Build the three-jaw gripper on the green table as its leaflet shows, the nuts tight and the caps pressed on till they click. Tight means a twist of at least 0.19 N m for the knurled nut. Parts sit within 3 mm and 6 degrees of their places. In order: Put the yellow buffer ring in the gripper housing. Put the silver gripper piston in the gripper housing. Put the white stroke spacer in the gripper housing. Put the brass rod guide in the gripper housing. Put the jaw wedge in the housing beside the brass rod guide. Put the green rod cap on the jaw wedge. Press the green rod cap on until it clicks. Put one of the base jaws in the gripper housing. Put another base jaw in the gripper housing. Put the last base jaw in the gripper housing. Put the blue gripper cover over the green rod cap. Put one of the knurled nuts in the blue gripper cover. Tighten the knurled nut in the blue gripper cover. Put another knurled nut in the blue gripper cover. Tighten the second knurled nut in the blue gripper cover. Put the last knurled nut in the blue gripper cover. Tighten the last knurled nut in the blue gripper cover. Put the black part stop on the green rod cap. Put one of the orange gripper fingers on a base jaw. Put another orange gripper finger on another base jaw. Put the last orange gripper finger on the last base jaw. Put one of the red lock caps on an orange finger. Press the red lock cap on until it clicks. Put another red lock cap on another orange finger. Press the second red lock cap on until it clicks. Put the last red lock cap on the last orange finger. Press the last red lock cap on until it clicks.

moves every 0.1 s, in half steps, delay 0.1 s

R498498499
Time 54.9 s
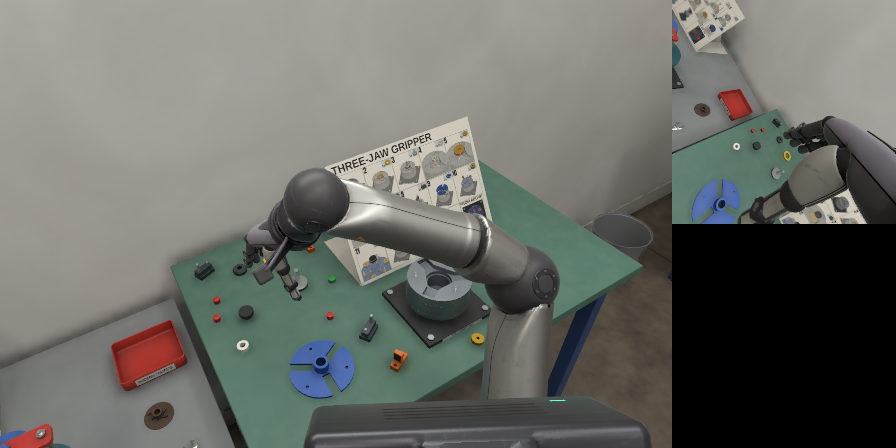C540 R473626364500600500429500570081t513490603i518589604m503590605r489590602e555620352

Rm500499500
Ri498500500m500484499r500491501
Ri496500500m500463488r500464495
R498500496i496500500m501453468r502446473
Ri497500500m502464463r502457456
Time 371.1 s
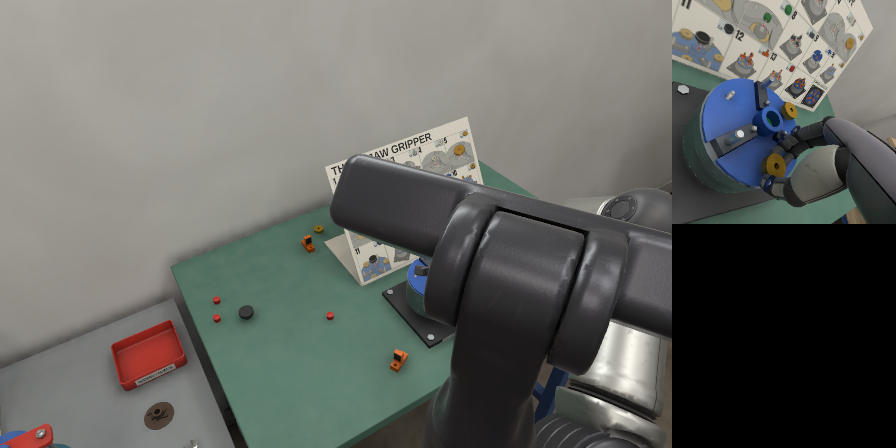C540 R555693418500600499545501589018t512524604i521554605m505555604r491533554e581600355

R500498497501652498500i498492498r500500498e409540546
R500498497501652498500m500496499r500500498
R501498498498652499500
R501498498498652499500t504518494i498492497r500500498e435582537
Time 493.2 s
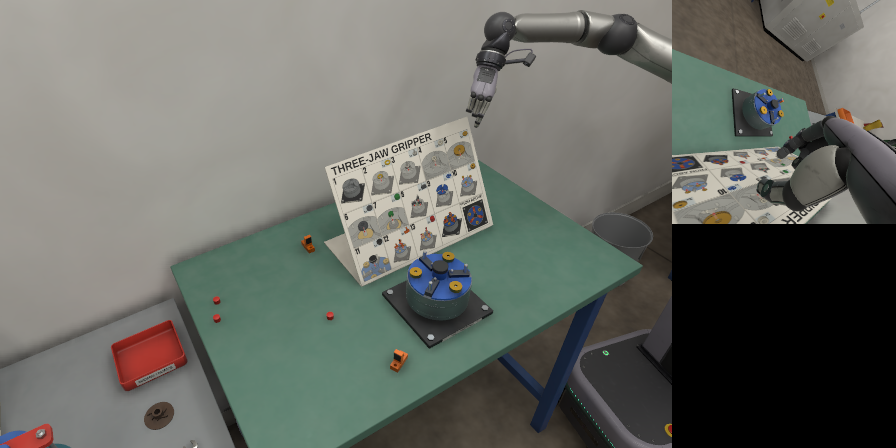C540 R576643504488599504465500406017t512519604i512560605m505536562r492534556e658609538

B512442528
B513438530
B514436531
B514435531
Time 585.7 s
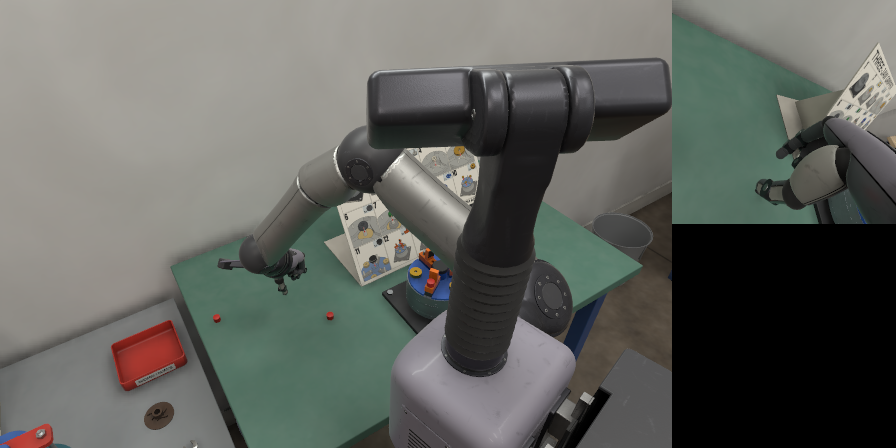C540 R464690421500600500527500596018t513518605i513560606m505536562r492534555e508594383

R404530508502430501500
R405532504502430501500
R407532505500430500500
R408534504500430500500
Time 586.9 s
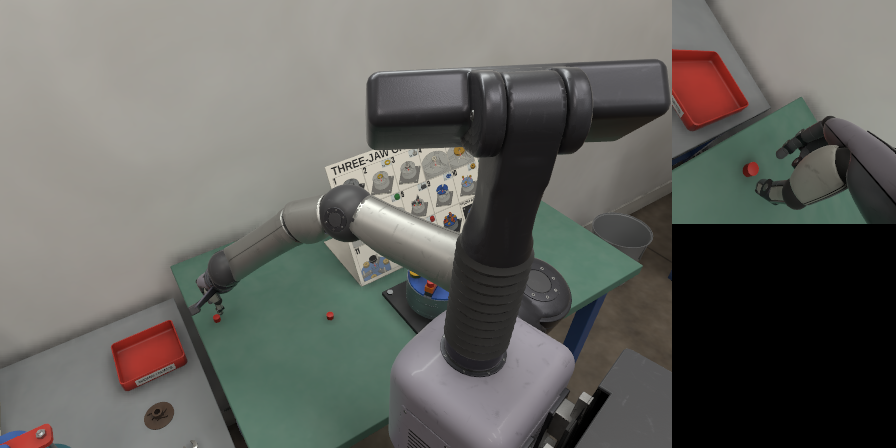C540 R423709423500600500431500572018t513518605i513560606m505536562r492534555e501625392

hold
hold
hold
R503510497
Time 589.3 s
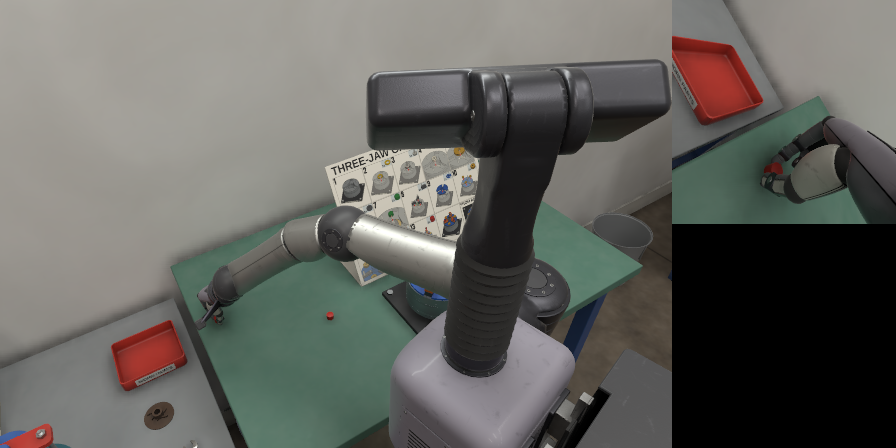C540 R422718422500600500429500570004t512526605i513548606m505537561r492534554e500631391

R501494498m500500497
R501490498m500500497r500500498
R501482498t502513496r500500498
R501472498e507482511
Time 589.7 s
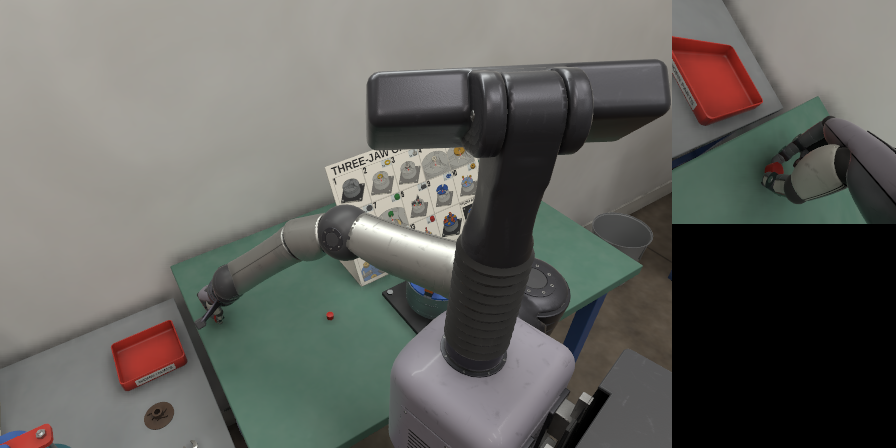C540 R422717422500600500429500570003t512527604i513549606m505537558r492534551e500630392

R500466497m500500497r500500498e508476509
R500466497
R500470497
Rm500500498r500501498
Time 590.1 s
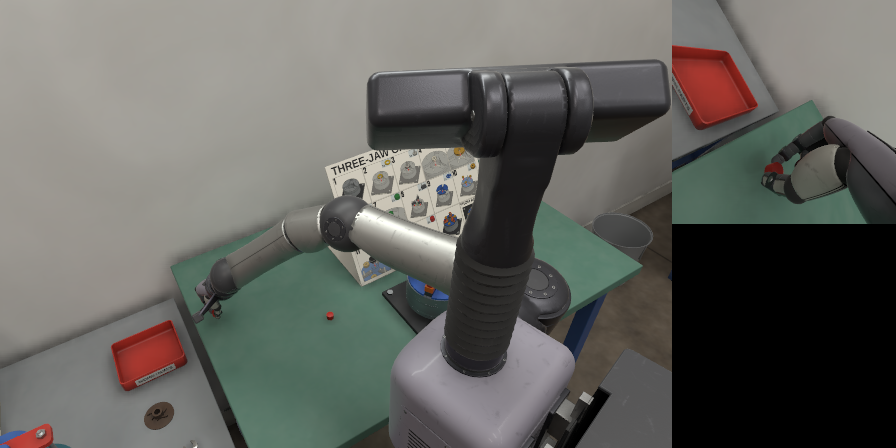C540 R422712422500600500429500570003t512527604i513549606m506537555r492534549e501626393

hold
hold
hold
Rt502513496m500501499r500501499
hold
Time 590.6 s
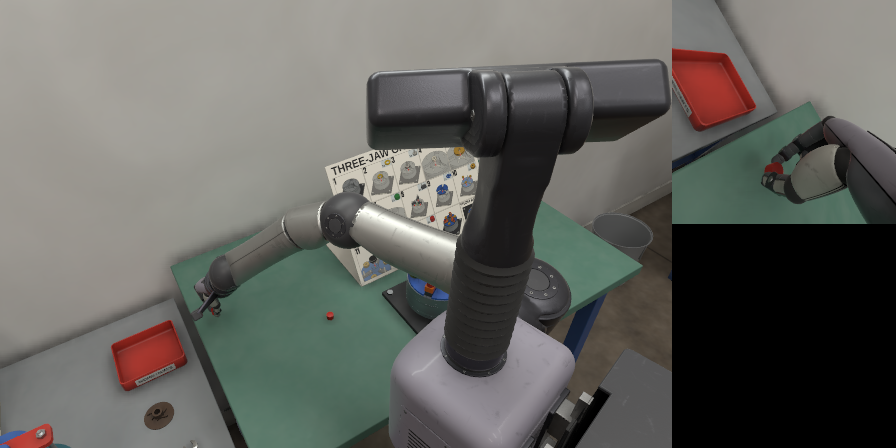C540 R422711422500600500429500570004t512527604i513549606m506537553r492535548e501626393

R503498500
hold
hold
hold
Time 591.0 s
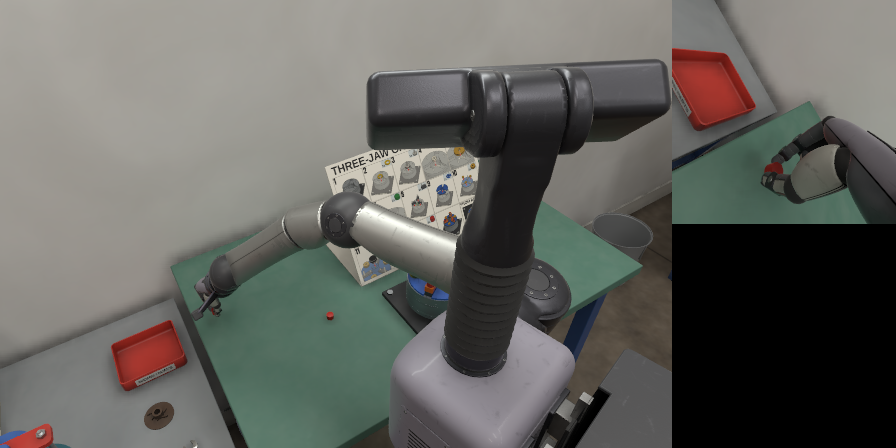C540 R422711422500600500429500570004t512527604i513549606m506538553r492536547e501625393

hold
R510480503500506500500
R522460511500512500500
R544436522500524500500
R562422531500534500500
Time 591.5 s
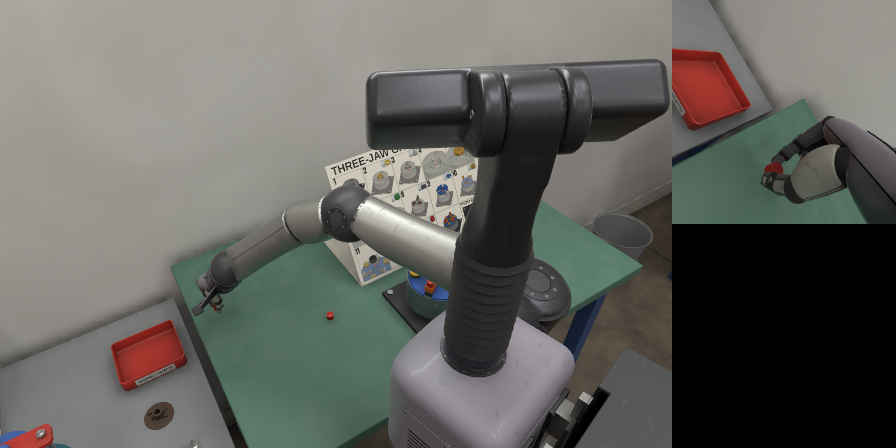C540 R425706424500600500433500574004t512527604i513549606m506538553r492536547e502619393

R576416537500542500500
R580416541500546500500
R582418543500546500500e545420506
R582420543500546500500
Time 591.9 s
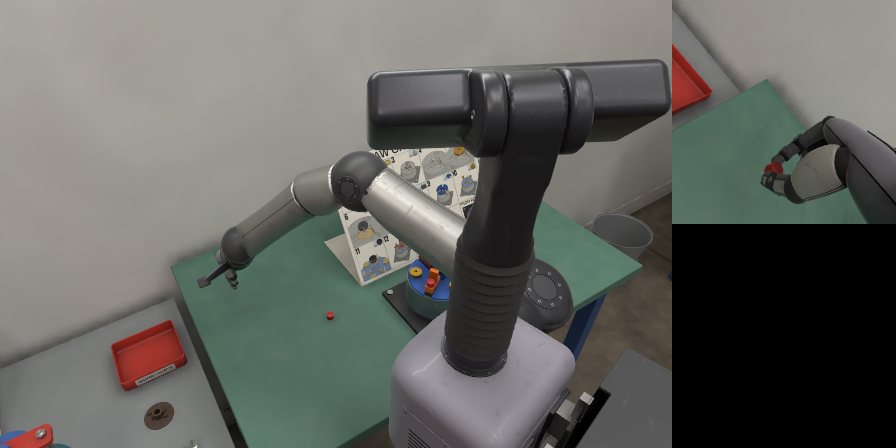C540 R438693431499600500453500588004t512527604i513549606m506538553r492536547e508604393

R577426539498542499500
R568438534498538499500
R552458525500530497500
R537478518501522498500
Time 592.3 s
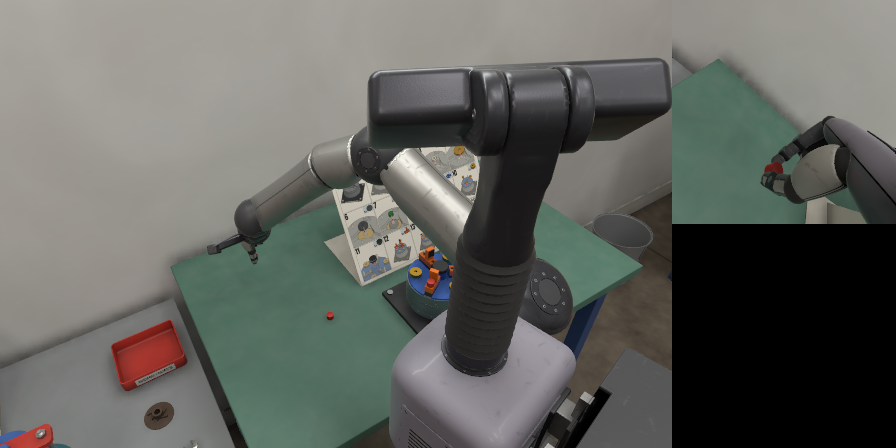C540 R449682437499600500474500597004t512527604i513549606m506538553r492536547e515595394

R522492511
R510496503500506500500
hold
R501498498
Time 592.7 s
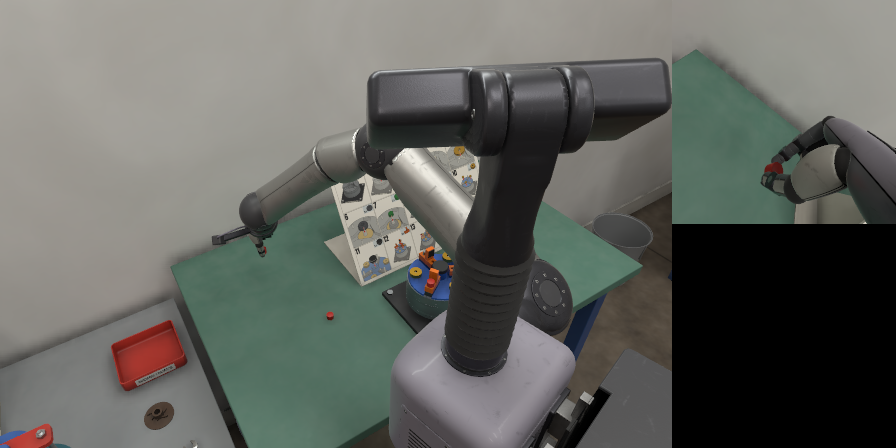C540 R452681439500600500479500598004t512527604i513549606m506538553r492536547e516594394

hold
hold
B499501495
B495504481
B489507463
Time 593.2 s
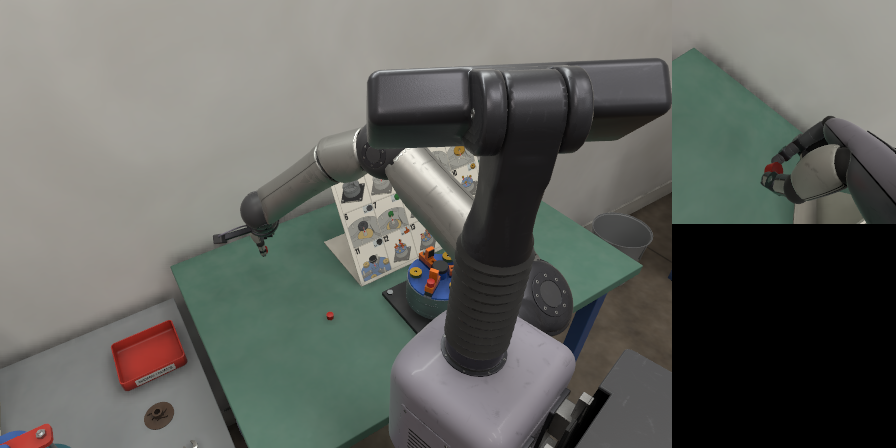C540 R455681441500600500482500598004t512527604i513549606m506538553r492536547e518594394

B486510450
B485511447
B487510455
B491506471
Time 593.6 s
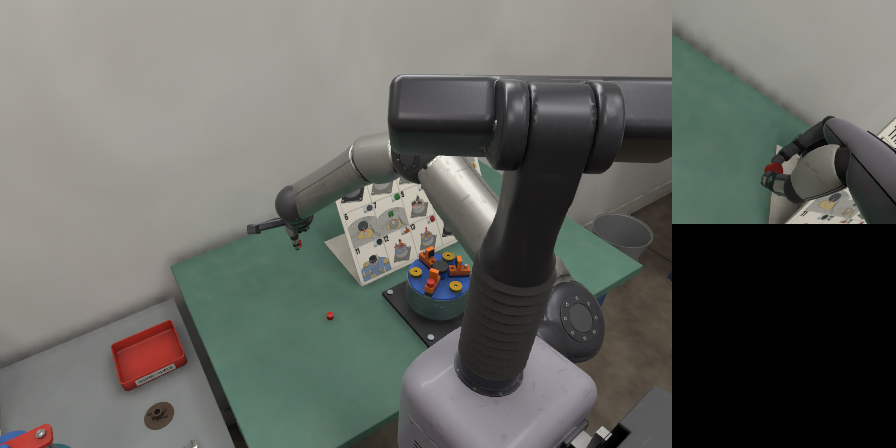C540 R475681444499600500496500600004t512527604i513549606m506538553r492536547e530594389

B496503486
B497504485
B493508471
B488514454
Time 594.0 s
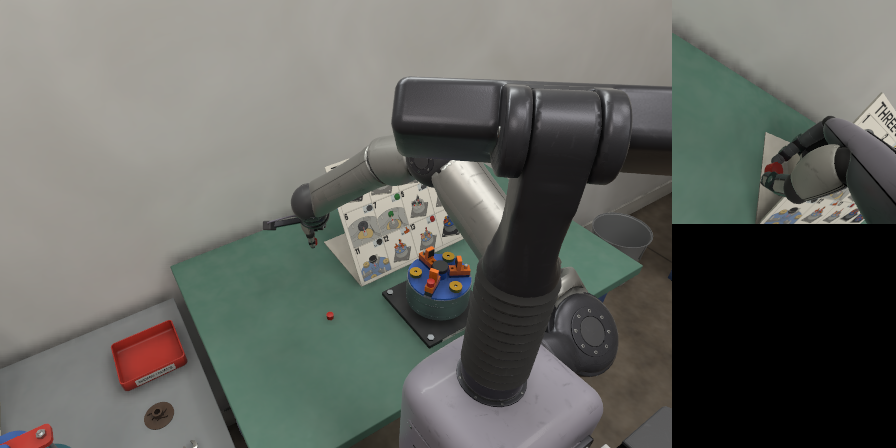C540 R483682446500600499502501600004t512527604i513549606m506538553r492536547e535594386

B485518442
B484519436
B484519436
B485517443
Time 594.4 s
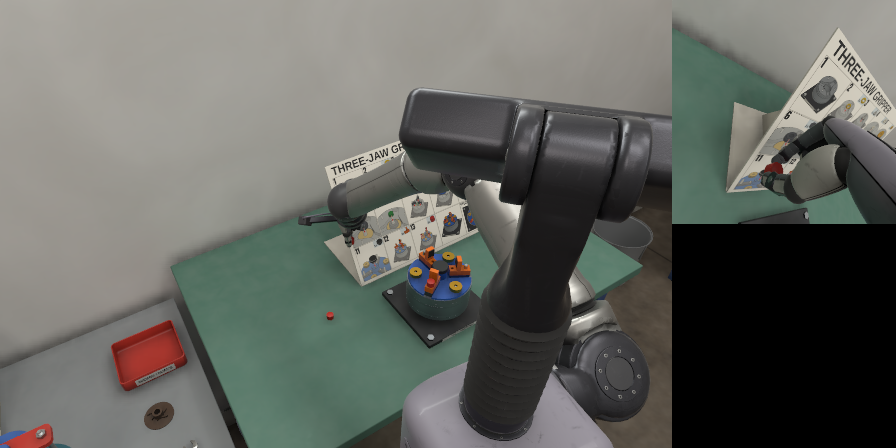C540 R506681443499600500520500598004t512527604i513549606m506538553r492536547e547594377

B488513455
B493508471
B497504487
hold
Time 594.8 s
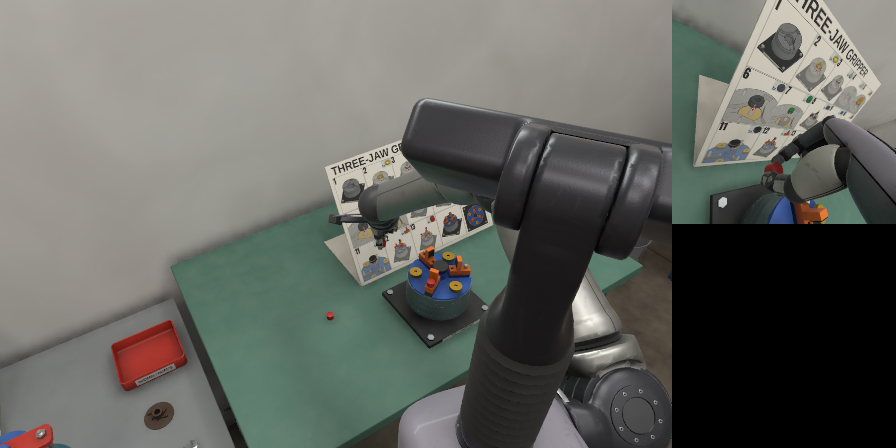C540 R518681441499600500530500595004t512527604i513549606m506538553r492536547e552594371

hold
hold
hold
R501496496
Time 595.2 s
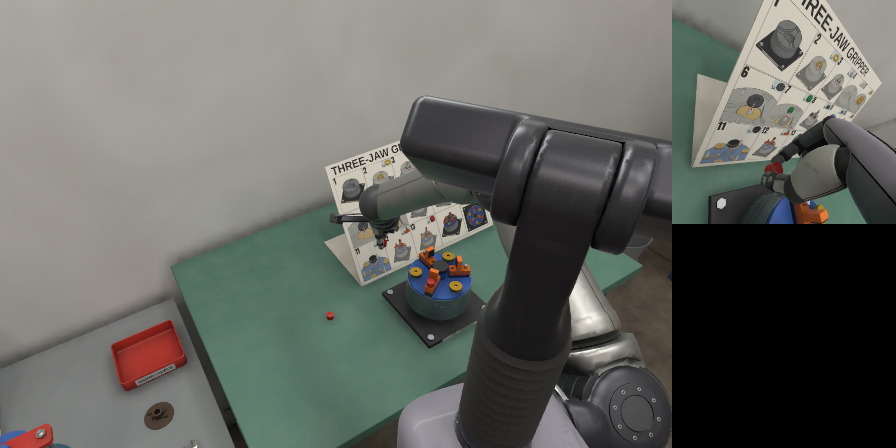C540 R518681441500600500530500596004t512527604i513549606m506538553r492536547e552594371

R510488498500504500500
R527480499500508500500
R554476498500516500500
R579478496500522500500
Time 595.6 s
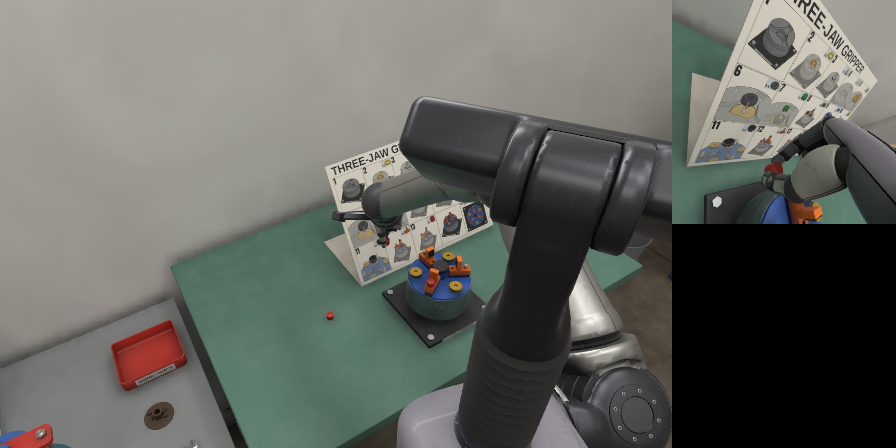C540 R522679442499600500533500594004t512527604i513549606m506538553r492536547e554592370

R596486497500526500500
R599494497500528500500e541482495
R582516499500522497500
R559534498500516497500
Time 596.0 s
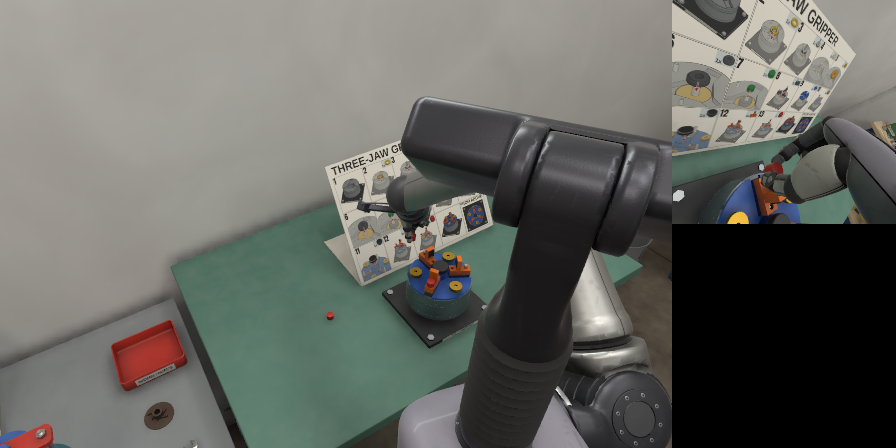C540 R538678441499600500547500588004t512527604i513549606m506538553r492536547e560589369

R533544499
R514540496500504500500
R503526497500502500500
hold
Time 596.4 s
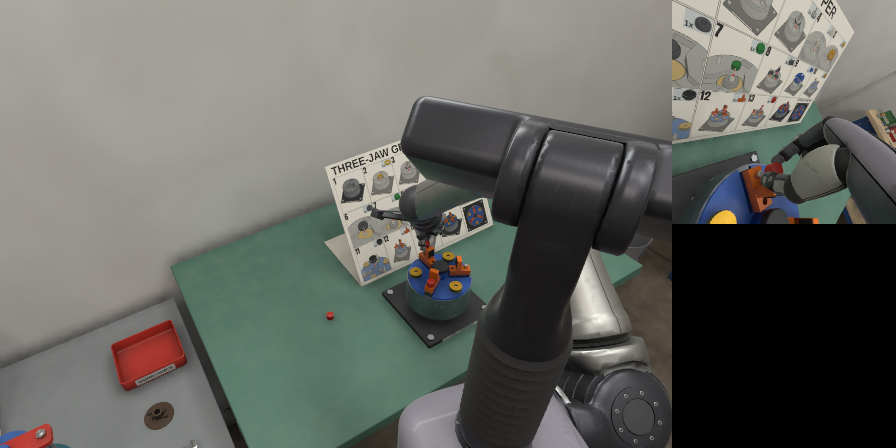C540 R542685441500600500550500587004t512527604i513549606m506538553r492536547e559591371

hold
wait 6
R497500497501500498500
R494502498504500495500
R491504498504500493500
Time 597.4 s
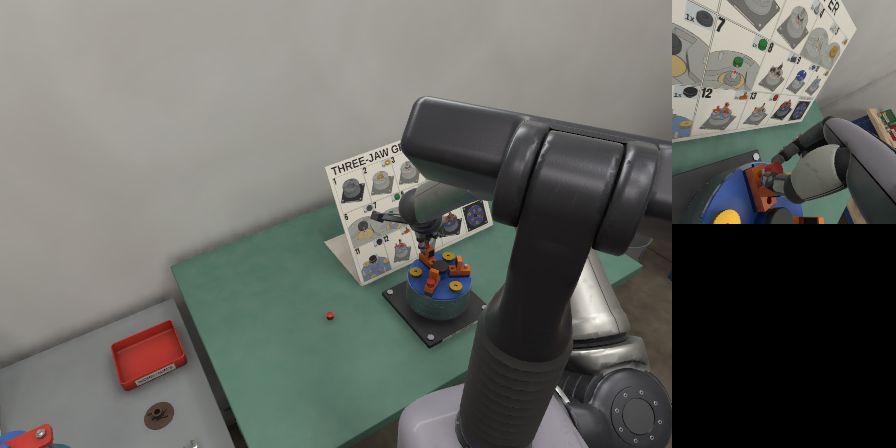C540 R542685441500600500550500586004t512527604i513549606m506538553r492536547e558592371

R494504498
R497504497
R500504497
R500506497
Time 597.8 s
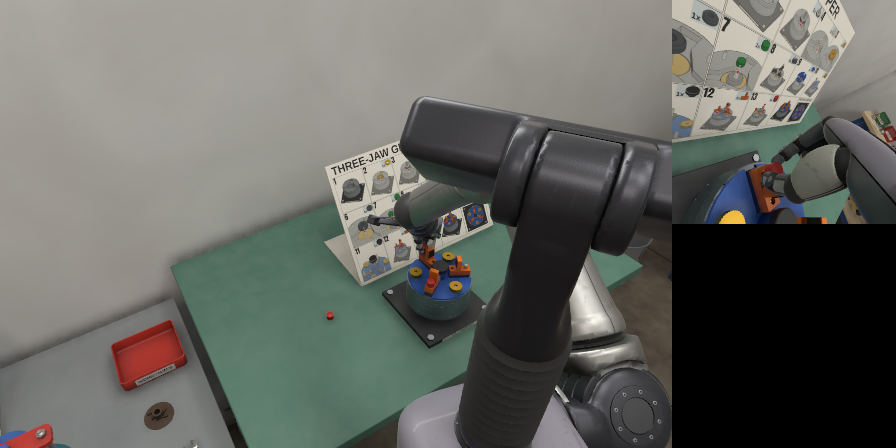C540 R541686441503600501550497586004t512527604i513549606m506538553r492536547e556593371

R498506499
R498506499
R498506499
R500506497
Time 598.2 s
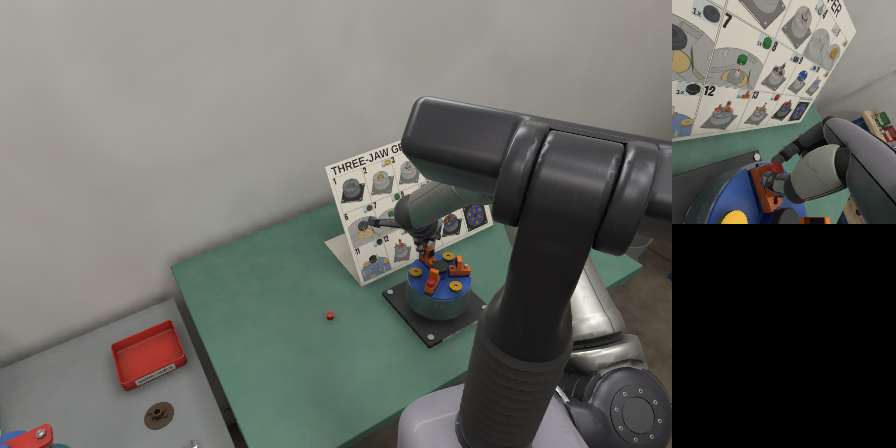C540 R541688441503600501550497586004t512527604i513549606m506538553r492536547e555593371

hold
hold
hold
Rt502510497i502490496
Rt501503499i501497499
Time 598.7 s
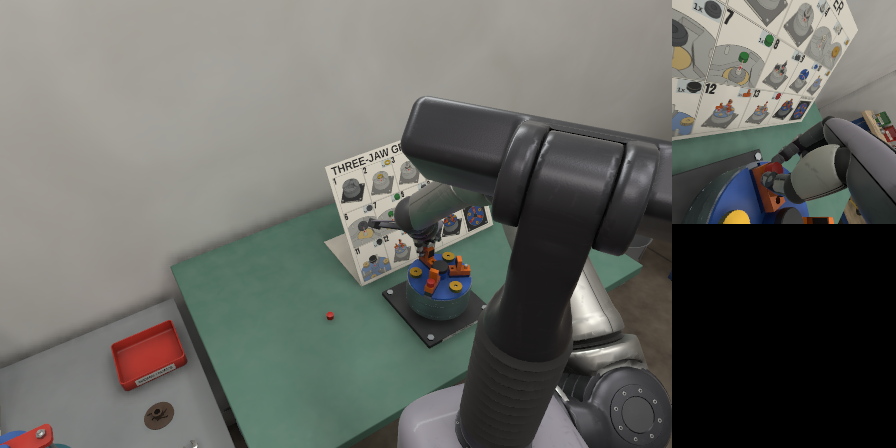C540 R541688441503600501550497586004t512527604i513549606m506538553r492536547e555594372

Rt500499500i500501500
Rt500498500i500502500
Rt500497500i499503500
Rt500496500i499504500
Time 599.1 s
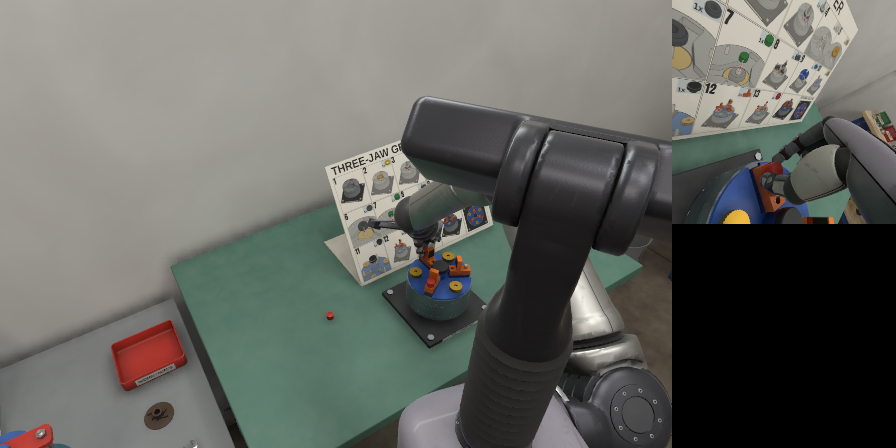C540 R541688441503600501550497586007t513525605i513551606m506538553r492536547e555594372

Rt500492500i499509500m500498503r500499504
R498498499t500495500m500499503
Rm500499506r500499504
Rm500500505r500499504
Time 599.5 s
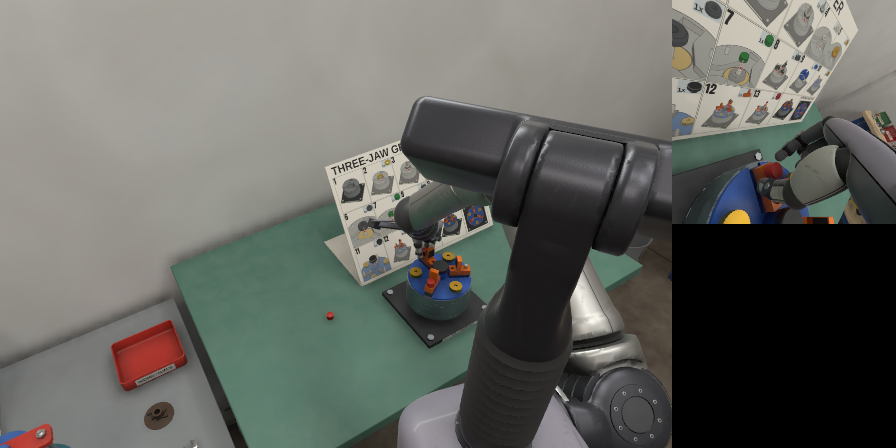C540 R541688441503600501550497586017t512518605i512559606m506537555r492535550e555594372

Rm500500505r500499504
Rm500500504
R498496499m500500502r500500502
R498486499m500500501
